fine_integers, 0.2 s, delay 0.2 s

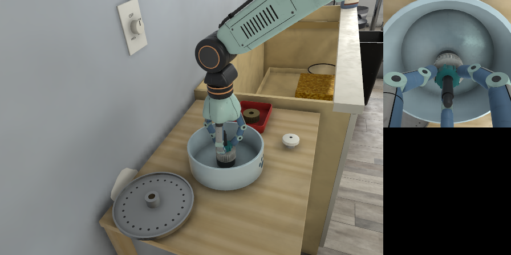R 472 6 914, 0 0 -100, -98 22 0, 33, tips 0 -25 147, 22 13 147, -21 12 146. Base. Camera 186 500 1373, 51 -65 -57, -83 -54 -13
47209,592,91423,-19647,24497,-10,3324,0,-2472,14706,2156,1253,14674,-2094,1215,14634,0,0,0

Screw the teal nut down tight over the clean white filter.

47231,612,91434,-17529,25999,106,1560,0,1128,12506,-1925,-1076,11334,1811,-1016,11516,11,1,0
